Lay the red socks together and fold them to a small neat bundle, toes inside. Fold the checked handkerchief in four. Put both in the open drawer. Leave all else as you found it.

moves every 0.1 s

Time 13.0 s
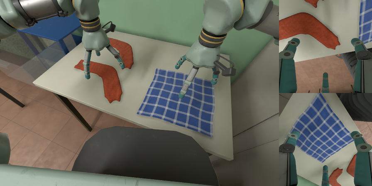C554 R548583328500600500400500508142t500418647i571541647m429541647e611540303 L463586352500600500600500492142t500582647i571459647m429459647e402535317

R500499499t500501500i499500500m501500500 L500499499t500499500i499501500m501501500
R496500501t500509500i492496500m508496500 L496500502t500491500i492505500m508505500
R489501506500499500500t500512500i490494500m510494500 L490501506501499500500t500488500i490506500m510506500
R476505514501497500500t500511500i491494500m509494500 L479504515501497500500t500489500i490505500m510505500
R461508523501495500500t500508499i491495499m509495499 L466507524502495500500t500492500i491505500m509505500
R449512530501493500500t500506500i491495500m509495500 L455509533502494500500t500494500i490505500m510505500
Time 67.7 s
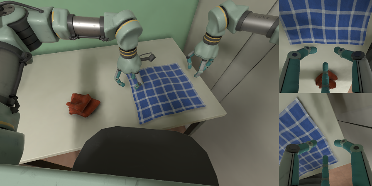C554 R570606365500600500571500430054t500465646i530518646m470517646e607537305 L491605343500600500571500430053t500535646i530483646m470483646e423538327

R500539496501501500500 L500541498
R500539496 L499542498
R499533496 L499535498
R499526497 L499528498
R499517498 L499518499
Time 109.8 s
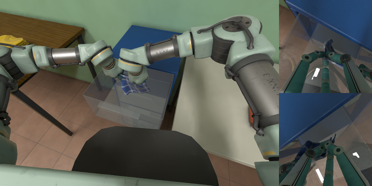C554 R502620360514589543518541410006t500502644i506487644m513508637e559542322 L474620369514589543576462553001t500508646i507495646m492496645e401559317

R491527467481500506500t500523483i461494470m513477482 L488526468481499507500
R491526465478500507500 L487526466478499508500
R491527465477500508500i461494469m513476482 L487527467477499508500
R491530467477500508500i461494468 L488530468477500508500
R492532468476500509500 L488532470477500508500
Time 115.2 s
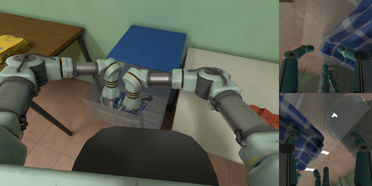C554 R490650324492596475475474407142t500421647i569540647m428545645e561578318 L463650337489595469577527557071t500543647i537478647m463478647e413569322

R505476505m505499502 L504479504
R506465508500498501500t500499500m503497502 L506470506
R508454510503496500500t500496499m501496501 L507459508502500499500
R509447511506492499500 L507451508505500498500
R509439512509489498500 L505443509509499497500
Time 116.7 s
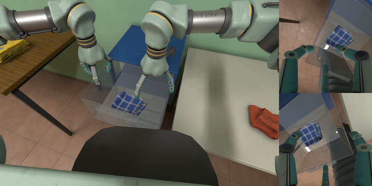C554 R513595332499600501522501402142t500420647i569540647m431540647e582531316 L457597347500600500577500564071t500543647i537478647m463478647e395536313

R569497480500480500500 L449485504
R570500480500479499500 L450485504
R570501480500479499500 L453486503
R570501479499479499500 L463489503
R570501479499479500500 L473492501
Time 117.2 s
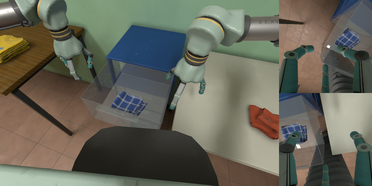C554 R544595324500600500551500414142t500420647i569540647m431540647e608530303 L437591349500600500577500564071t500543647i537478647m463478647e384534303

R570501480499479500500 L485495501
R570503480500479500500
R570504481500480500500
R570506482500480500500
R570507483500480499500
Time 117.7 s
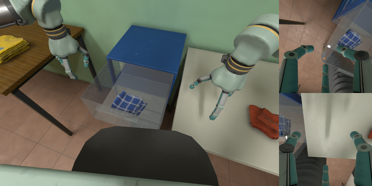C554 R571597317499600500573501431142t500420647i569540647m431540647e629531282 L434591350500600500577500564071t500543647i537478647m463478647e382534301

R570507484500480499500
R569507484500480499500
R569507485500480500500
R569508484500480500500
R570508484500480500500
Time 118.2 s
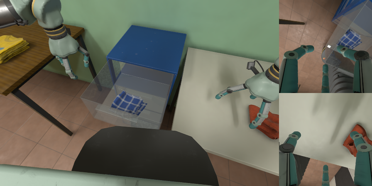C554 R599600311499600500589501454142t500420647i569540647m431540647e642537258 L434591350500600500577500564071t500543647i537478647m463478647e382534301

R570508484500480499500
R570507484500480499500
R567507484500481499500
R563507485500482499500
R550505488500485499500
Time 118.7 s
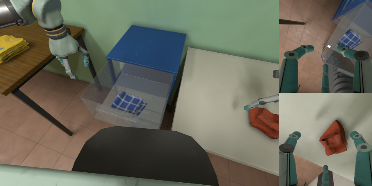C554 R626604306499600500597501478142t500420647i569540647m431540647e647545239 L434591350500600500577500564071t500543647i537478647m463478647e382534302

R536503491500489499500
R520501495
L499499499
hold
hold
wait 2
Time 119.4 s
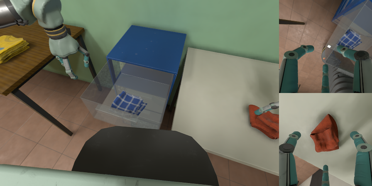C554 R633605304500600500599500485142t500420647i569540647m431540647e647548235 L434591350500600500577500564071t500543647i537478647m463478647e382534302

hold
L498499499
hold
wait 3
L505499499500495500500t500495500i496503500m504503500
L514500498500490500500
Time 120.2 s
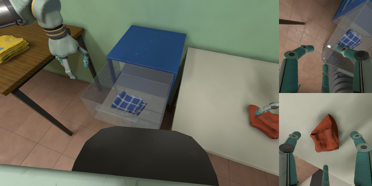C554 R633605304500600500599500485142t500420647i569540647m431540647e647548235 L433591350500600500577500564069t500542647i537478647m463479647e382534302

L529501497500480500500t500495500i496503500m504503500
L542503496500471500500t500495500i495503500m504502500
L552504495500463500500t500495499i494503499m505503499
L557504494500458499500t500487496i484509495m516509495
L560504493500456499500t500497499i496502499m504502499
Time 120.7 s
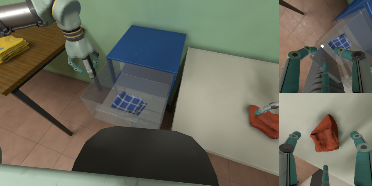C554 R633605304500600500599500485142t500420647i569540647m431540647e647548235 L449592349499600500547501588048t500533646i528484646m472484645e391535310

L560504493501456499500t500502501i503498501m498499501
R499498498 L560504493501456500500t500506502
L560504493500456500500
L560504494500456500500
L560504494500456499500m499499500
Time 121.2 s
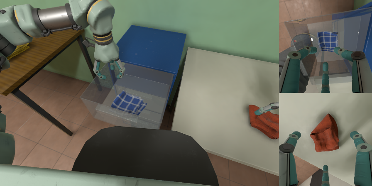C554 R633605304500600500599500485142t500420647i569540647m431540647e647548235 L474594347499600500488500599053t500535646i530482646m470483646e408540322

L557507495500456498500e550521521
L552512496501456497500e545528517
L542521499501456495500
L534530501503457493500
L526538504504457490500
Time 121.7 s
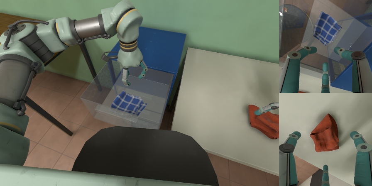C554 R633605304500600500599500485142t500420647i569540647m431540647e646548235 L492599346502600501439501579054t500535646i530482647m470482646e424551328

L521543505504459489500
L519547507504464490500
L517551508503470492500
L516557509503480495500
L514561510502489497500
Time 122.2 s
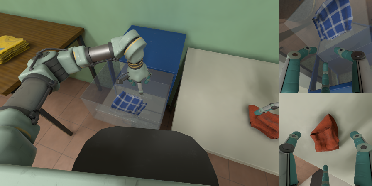C554 R633605304500600500599500485142t500420647i569540647m431540647e647548235 L502617349512599509408507539054t500535646i530482647m470482646e427571326

L511561511e514534493
L509558512e514529493
L506552512e514524494
L505546510
L502535508
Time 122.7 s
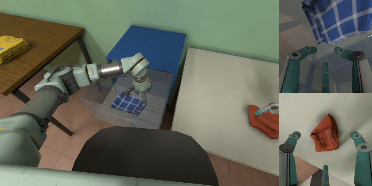C554 R633605304500600500599500485142t500420647i569540647m431540647e647548234 L506643355513599511406508533054t500535646i530482647m470482646e432583324

L501524505
L500512503
hold
hold
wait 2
L499501500t500503500i503499500m497499500
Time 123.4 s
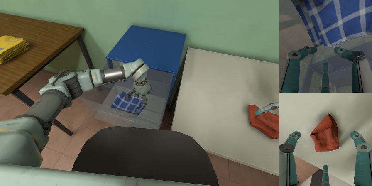C554 R633605304500600500599500485142t500420647i569540647m431540647e647548235 L507649356513599511406508534054t500535646i530482647m470482646e434587322

L499504500500501500500
L499508501500503500500i502499500m498499500
L500511501500504500500
L500512501
L500512500500503500500
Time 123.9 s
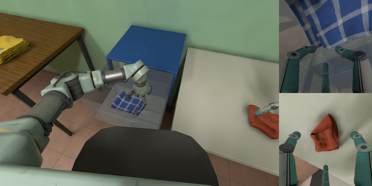C554 R633605304500600500599500485142t500420647i569540647m431540647e647548235 L507653357513599511407508537059t500538646i533481647m467481646e435589322

L499509500
hold
L499502499
hold
hold
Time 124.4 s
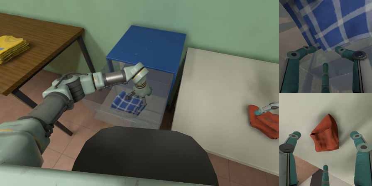C554 R633605304500600500599500485142t500420647i569540647m431540647e647548235 L507656357513599510408508538059t500538646i532481646m467481646e435590321

hold
hold
L499500500
hold
L499501500i501499500
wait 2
Lt500496500i497502500m503502500
Lt500489500i491506500m510506500
Lt500489500
Lt500489500i491505500m510506500
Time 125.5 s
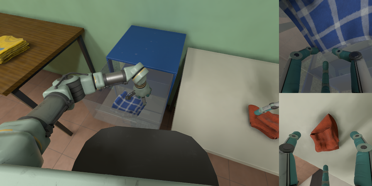C554 R633605304500600500599500485142t500420647i569540647m431540647e647548235 L507656357513599510408508538040t500527646i525486646m475486647e435590321

Lt500489500i491505500m510506500
Lt500489500i491505500m510506500
Lt500491501i491505501m509505500
Lt500496501i495503501m505502500
Lt500497500i496502500m503502500
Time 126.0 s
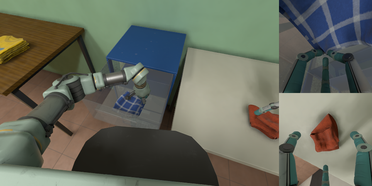C554 R633605304500600500599500485142t500420647i569540647m431540647e647548235 L507656357513599511408508538015t500515647i514491647m487493647e435590321

L499500499t500495498i494504497m506503497
Lt500486493i484510490m517510490
Lt500483490i479512486m521512485
Lt500490495i488507493m513507492
Lt500494497i493505496m507505496
Lt500496498i495503497m505503497
Lt500497499i496502498m503502498
Lt500499500i498501500m501501500
Lt500500501i500500501m500500501
Lt500501501i501500501m499499501
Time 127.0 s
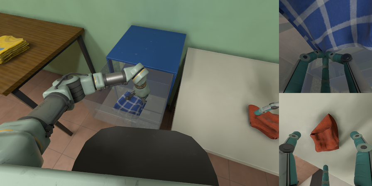C554 R633605304500600500599500485142t500420647i569540647m431540647e647548235 L507656357513599511408508538002t500509645i509495645m493496645e435590321

L500499499
Li501500501m499499501
L499500499i502499501m499500501
L499500499
Lt500501501m499500501
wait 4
L499497499
L499494499
L499487499
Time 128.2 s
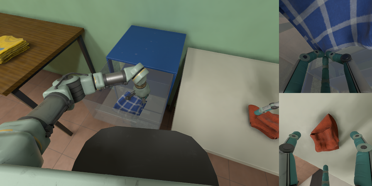C554 R633605304500600500599500485142t500420647i569540647m431540647e647548235 L507656357513599510408508538004t500510646i510494645m491495646e435590321

L499480499i501499501
L499473498
L498469496
L497465493t500504500i501500500m497498500
L496463491
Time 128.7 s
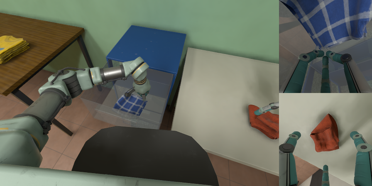C554 R633605304500600500599500485142t500420647i569540647m431540647e647548235 L507646356513599511408508538006t500511646i511493646m491495646e433585323

L496468490t500503500
L497475492
L498485494
hold
hold
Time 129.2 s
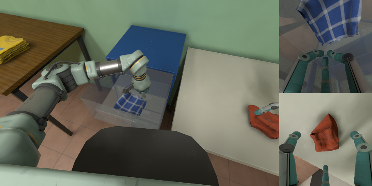C554 R633605304500600500599500485142t500420647i569540647m431540647e647548235 L506637353513599511408508538011t500514646i512494646m489493646e431580325

hold
hold
L492501502
L483503506
L467507512
L455511517
